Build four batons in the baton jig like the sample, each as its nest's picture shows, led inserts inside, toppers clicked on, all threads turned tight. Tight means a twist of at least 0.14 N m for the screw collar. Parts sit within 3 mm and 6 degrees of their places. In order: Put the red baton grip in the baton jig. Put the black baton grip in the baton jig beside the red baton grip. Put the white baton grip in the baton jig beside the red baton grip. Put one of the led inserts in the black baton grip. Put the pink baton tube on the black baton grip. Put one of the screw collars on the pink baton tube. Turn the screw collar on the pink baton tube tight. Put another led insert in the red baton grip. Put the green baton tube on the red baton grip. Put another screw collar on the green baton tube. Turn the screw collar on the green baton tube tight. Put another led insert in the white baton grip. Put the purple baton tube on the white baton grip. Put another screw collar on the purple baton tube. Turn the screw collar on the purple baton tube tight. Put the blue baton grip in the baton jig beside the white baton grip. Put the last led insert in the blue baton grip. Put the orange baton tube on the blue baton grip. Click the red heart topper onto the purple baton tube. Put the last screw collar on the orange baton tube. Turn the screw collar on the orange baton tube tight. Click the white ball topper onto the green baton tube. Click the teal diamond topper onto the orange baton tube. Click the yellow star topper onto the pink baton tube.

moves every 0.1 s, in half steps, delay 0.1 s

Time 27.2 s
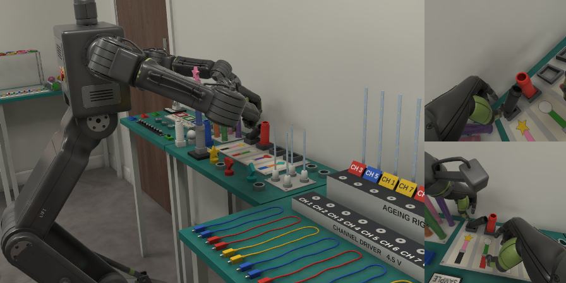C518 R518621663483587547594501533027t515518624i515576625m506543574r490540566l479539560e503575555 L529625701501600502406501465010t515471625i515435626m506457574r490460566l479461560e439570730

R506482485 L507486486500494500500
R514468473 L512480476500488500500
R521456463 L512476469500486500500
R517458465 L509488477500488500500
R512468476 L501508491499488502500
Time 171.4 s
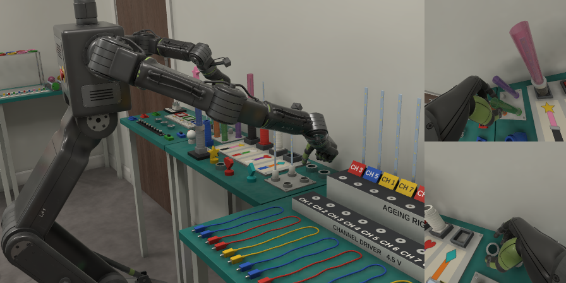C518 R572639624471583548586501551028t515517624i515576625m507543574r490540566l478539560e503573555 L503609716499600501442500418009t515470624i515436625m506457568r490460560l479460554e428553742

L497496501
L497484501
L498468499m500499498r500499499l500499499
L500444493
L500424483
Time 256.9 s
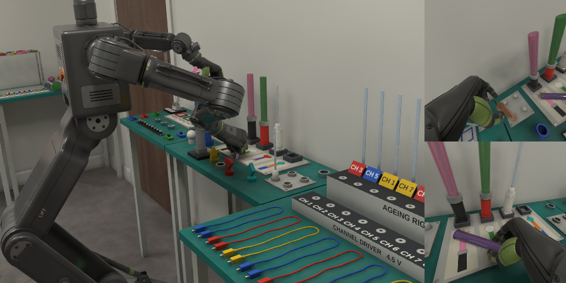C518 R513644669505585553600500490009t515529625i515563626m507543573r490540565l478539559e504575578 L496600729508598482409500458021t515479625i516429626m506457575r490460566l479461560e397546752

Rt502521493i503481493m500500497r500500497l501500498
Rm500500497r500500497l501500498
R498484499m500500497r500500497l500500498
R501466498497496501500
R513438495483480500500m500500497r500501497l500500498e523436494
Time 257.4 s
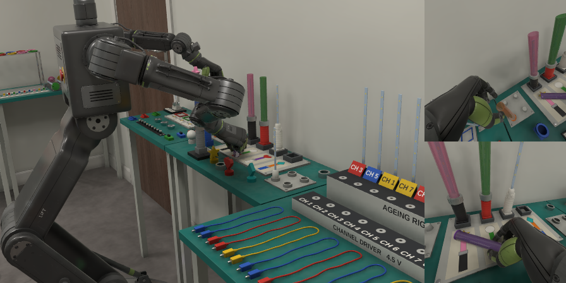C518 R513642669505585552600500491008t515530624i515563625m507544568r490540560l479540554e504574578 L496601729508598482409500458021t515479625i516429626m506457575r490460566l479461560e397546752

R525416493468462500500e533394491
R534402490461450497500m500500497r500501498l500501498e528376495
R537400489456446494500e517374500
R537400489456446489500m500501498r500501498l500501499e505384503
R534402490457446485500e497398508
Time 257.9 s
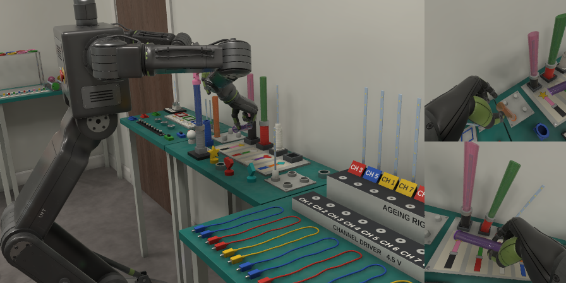C518 R520622667494596526597500525008t515530624i515563625m507544564r490541557l478540552e510548576 L496601729508598482409500458021t515479625i516429626m506457575r490460566l479461560e397547752

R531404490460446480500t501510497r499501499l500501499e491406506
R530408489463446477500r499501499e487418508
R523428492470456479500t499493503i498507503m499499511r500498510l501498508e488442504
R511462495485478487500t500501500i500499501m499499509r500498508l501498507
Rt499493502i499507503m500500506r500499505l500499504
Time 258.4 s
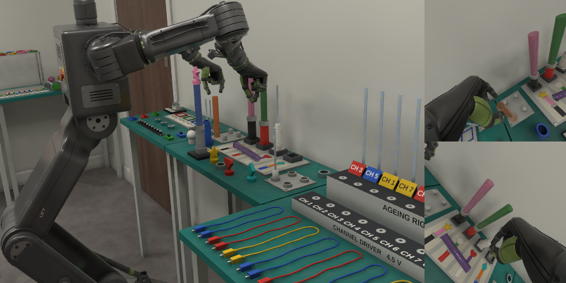C518 R530597664508599491575500567000t516541622i517553622m507544565r490541558l478541553e508524577 L496601729508598482409500458021t515479625i516429626m506457575r490460566l479461560e397546752

Rm500500502r500500502l500500502
R498502496502502501500t500486502i499513502m500500502r500500502
R497514493505504506500t500487501i499513500m500500502
R498536489514508512500i499510500l500500501
R497564483525516520500t500495500m500500501r500500501
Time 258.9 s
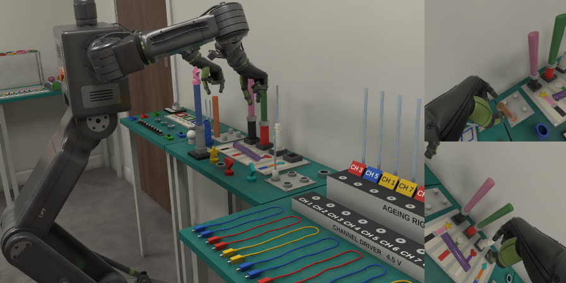C518 R530598663508599491574500567012t515528624i516566626m506543573r490540565l479539559e508525577 L496600729508598482409500458021t515479625i516429626m506457575r490460566l479461560e397546752

R494588477535522527500
R492604473544528531500e507598437
R492610470547528530500
R489604473545526526500
R492588477538522519500
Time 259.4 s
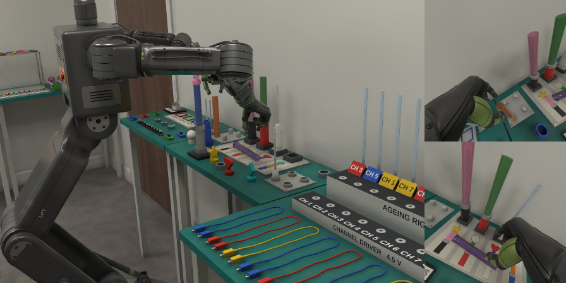C518 R527622659485596525586501551019t515523624i515571625m506543574r490540566l478539560e510548562 L496601729508598482409500458021t515479625i516429626m506457575r490460566l479461560e397546752

R493560483527516514500
R495534489517510507500
R498514496
hold
R500496500500500500500
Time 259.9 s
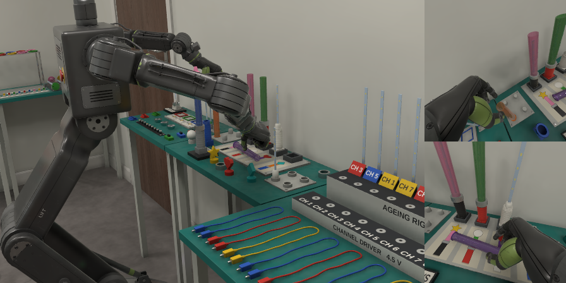C518 R525637656479586547592501539019t515523624i515571625m506543574r490540566l478539560e505567553 L496600729508598482409500458021t515479625i516429626m506457575r490460566l479461560e397546752

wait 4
R498498499
hold
R498498499
hold
hold
R496506502t500502500i500498500
R494514505t501508499i501493499m500500499r500500499l501500499
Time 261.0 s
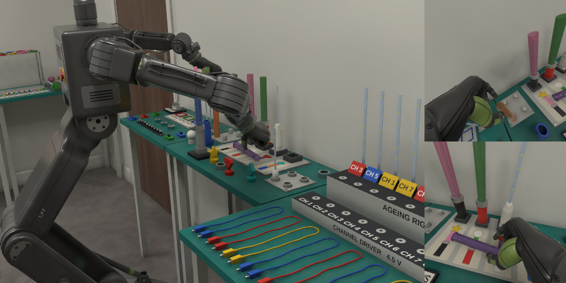C518 R525637656479586547592501539019t515523624i515571625m506543574r490540566l478539560e505567553 L496600729508598482409500458021t515479625i516429626m506457575r490460566l479461560e397546752

R493520510t500504499i500496499l501500500
R494522513t500499500i500501500m499500500r500500501e497516518
R493520510m500500501r500500501e499514516
R495514507502502501500e498512510
R496508502e498508506
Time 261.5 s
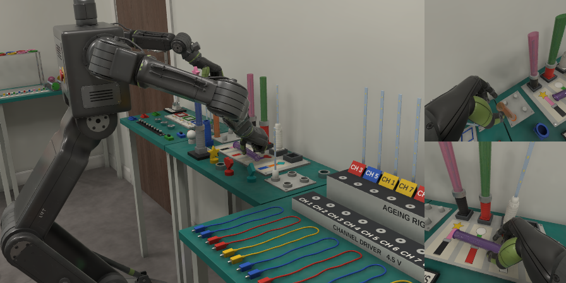C518 R524642659479586547592501539015t515526624i516568625m506543574r490540566l479539559e504571557 L496600729508598482409500458021t515479625i516429626m506457575r490460566l479461560e397546752

R498500499
hold
Rt500505500i500495500
R498498499i500491500
R498500499t500505500i500496500
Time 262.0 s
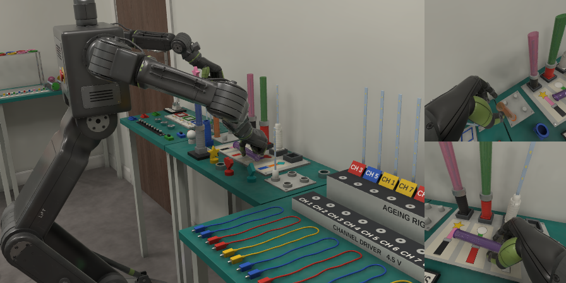C518 R524643660479585548592501539013t515527624i516567625m506543574r490540566l479539560e504572557 L496600729508598482409500458021t515479625i516429626m506457575r490460566l479461560e397546752

Rt500501500i500498500
Rt500506498i500495498m500500499r500500499
Rt501512496i502488496m500500497r500500497l500500497
Rt501517495i502483495
Ri502485495m500500497r500500497
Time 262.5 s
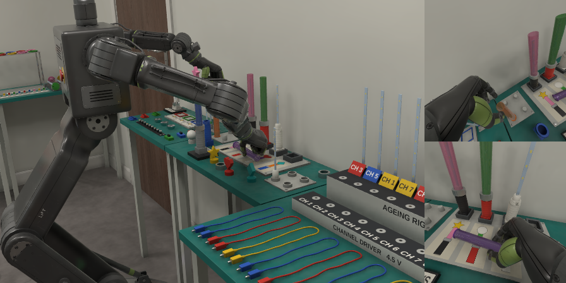C518 R524644660479585548592501539009t515529624i515563625m506544573r490540565l479539559e504572557 L496600729508598482409500458021t515479625i516429626m506457575r490460566l479461560e397546752

Rm500500497r500500497l501501498
Rm500500497r500500497l501501498
Rm500500497r500500497l501501498
Rm500500497r500500497l500500498
hold
R498496499m500500497r500501497l500500498
R498482499498498499500
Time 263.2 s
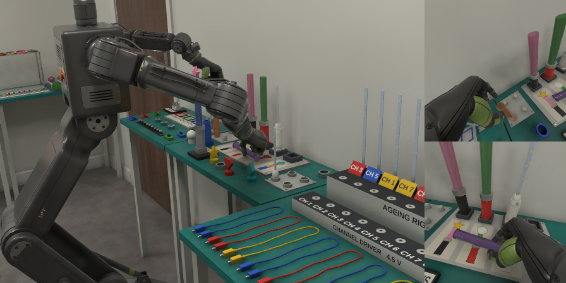C518 R524644660479585548592501539009t515530624i515563625m507544567r490540559l479540554e504572557 L496600729508598482409500458021t515479625i516429626m506457575r490460566l479461560e397546752

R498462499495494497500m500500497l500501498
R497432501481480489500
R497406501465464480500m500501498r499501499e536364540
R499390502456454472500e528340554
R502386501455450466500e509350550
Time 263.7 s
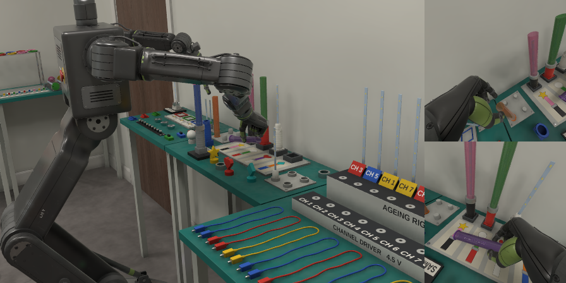C518 R524628660482594528583500555009t515530624i515563625m507544563r490541557l478541551e509556561 L496601729508598482409500458021t515479625i516429626m506457575r490460566l479461560e397547752

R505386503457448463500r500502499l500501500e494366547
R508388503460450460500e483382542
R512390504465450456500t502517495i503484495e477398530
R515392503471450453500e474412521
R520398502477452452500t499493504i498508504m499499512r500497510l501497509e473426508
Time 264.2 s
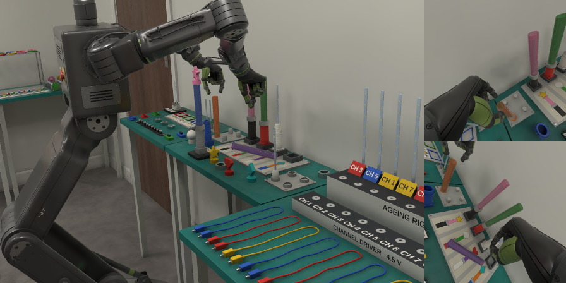C518 R528598660516598491549500587000t516541621i517552622m507545562r490543556l478542551e507521572 L496601729508598482409500458021t515479625i516429626m506457575r490460566l479461560e397546752

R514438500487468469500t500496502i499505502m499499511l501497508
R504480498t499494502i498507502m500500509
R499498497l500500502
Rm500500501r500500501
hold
